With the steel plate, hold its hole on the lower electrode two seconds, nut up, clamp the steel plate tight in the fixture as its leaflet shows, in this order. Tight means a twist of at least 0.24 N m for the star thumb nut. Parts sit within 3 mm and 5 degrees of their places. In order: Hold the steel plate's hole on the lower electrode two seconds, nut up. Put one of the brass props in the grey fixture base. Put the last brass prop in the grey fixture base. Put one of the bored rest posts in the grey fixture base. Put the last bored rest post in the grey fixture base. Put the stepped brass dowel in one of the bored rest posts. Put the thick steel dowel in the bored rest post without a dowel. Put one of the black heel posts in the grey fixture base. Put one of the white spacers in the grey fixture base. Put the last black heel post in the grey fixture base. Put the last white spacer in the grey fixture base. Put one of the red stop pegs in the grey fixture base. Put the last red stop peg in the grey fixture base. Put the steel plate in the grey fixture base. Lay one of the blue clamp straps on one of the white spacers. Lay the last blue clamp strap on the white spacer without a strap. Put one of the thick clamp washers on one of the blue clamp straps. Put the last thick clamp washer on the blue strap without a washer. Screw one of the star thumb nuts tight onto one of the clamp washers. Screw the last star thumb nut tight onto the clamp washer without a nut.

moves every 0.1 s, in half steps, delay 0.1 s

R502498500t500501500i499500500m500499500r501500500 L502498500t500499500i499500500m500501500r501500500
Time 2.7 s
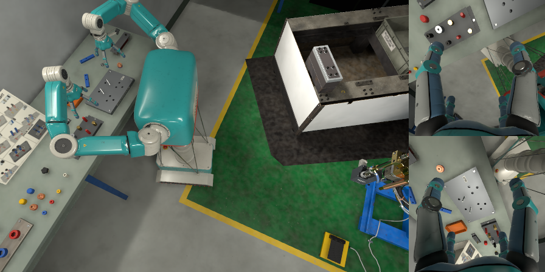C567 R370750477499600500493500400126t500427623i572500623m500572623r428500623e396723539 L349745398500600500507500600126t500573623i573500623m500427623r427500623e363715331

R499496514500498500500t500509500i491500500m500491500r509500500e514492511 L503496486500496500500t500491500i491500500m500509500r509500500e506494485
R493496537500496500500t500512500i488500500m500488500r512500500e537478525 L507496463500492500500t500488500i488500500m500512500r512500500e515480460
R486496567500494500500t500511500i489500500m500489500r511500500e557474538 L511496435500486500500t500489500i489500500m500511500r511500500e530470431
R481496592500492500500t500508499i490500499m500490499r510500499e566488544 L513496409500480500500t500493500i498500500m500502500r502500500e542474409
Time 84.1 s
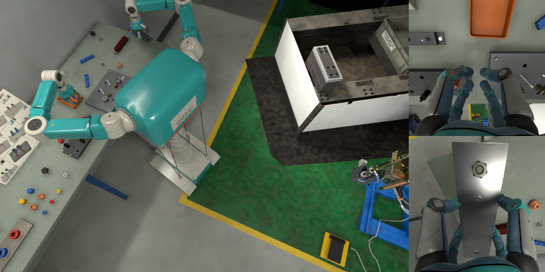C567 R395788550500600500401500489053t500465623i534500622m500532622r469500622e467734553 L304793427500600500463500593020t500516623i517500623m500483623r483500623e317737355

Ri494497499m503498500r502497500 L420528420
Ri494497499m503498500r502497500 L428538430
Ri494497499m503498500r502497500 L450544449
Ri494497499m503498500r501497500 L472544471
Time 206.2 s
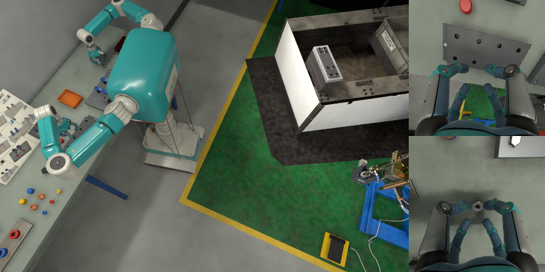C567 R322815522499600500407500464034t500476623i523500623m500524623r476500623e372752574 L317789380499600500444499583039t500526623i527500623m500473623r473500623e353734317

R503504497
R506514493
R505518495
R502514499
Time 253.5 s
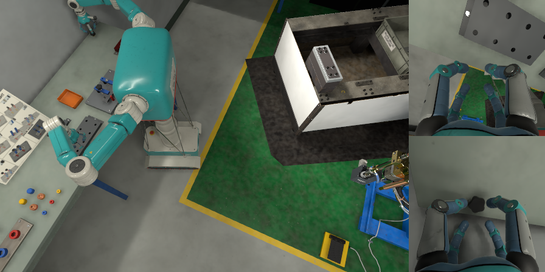C567 R295809589500600499416500446047t500470623i530500623m500530623r470500623e366747581 L332789364500600500431500572041t500527623i527500623m500473623r473500623e379725310

hold
R502496500
R502498500
R505510497
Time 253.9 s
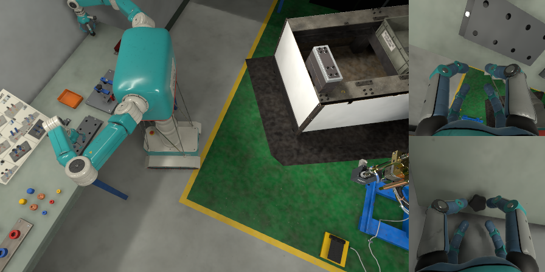C567 R294809589500600500416500446047t500470623i530500623m500530623r470500623e366747581 L331789364500600500431500572041t500527623i527500623m500473623r473500623e378725310

R507524496
R507528496
R502526499
R500516500502500500500
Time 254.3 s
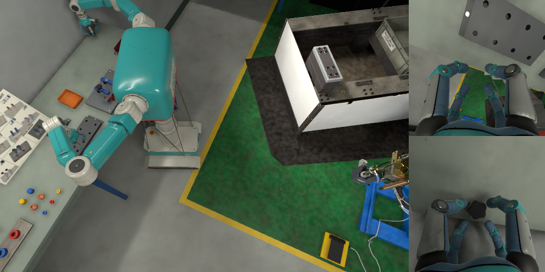C567 R295816589500600499416500446047t500470623i530500623m500530623r470500623e366750581 L331789364500600500431500572041t500527623i527500623m500473623r473500623e378725310

R502508500t500504500i496500500m500496500r504500500
R502502499t500511500i489500500m500488500r511500500
R502500500t500504499i494500498m500493498r507500498
Rt500502500i498500500m500498500r503500500
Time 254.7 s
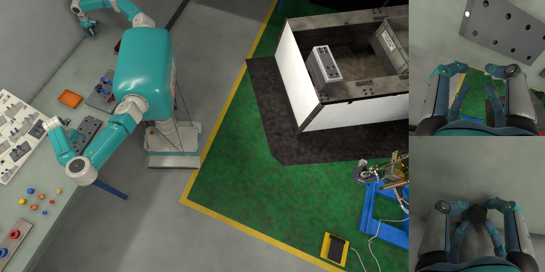C567 R295817589500600500416500446034t500476623i524500623m500523623r477500623e366751580 L331789364500600500431500572041t500527623i527500623m500473623r473500623e378725310

Rt500501500i498500500m500498500r502500500
Rt500508498i489500497m500489497r510500497
Rt500514494i480500491m500480491r519500491
Rt500514494i480500491m500480491r519500491
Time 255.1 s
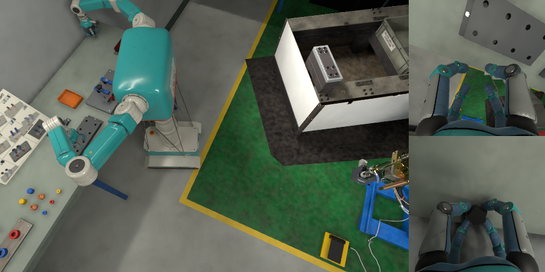C567 R295817589500600500416500446030t500478623i522500623m500521623r479500622e366751580 L331789364500600500431500572041t500527623i527500623m500473623r473500623e378725310

Rt500511495i485500493m500485493r515500493
R500492498500498500500
R503474497500486500500
R504454491500472500500
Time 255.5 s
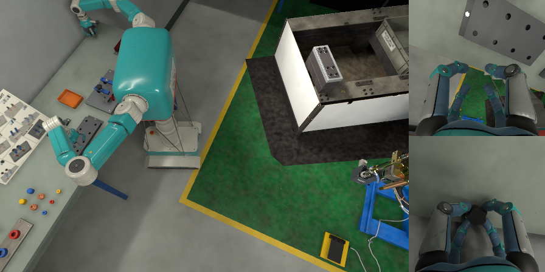C567 R295816589500600500418500442030t500478623i522500623m500521623r479500622e366750581 L331789364500600500431500572041t500527623i527500623m500473623r473500623e378725310

R513436470500450500500 L504496499
R525426446498430500500
R537430420498418500500e531456524
R546446402500410500500t500511495i484500493m500484493r516500493
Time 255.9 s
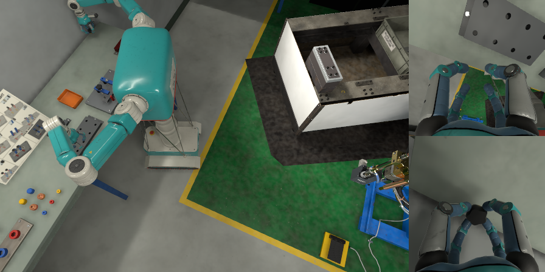C567 R300802577500600500455500411030t500478623i522500623m500521623r479500622e372742585 L331789364500600500431500572041t500527623i527500623m500473623r473500623e378725310

R550460393498408500500
R551470389498408500500t500513494i481500491m500482491r518500491
R551480389498406500500t500514493i479500490m500480490r520500490
R551486387498406500500t500515493i478500489m500479489r521500489
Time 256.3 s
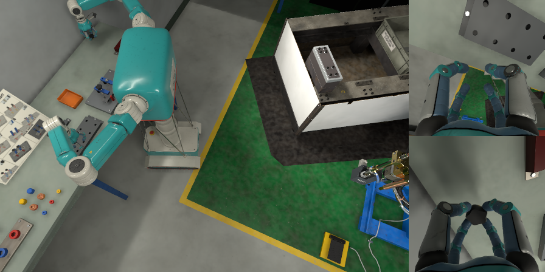C567 R311796553500600501525501403029t500479622i522500623m500521622r479500622e374738587 L331789364500600500431500572041t500527623i527500623m500473623r473500623e378725310

R551488387498408500500
R551492387498408500500t500513494i481500491m500481491r519500491e470502481
R551494387498408500500t500510496i485500494m500485494r514500494
R551496387500408500500
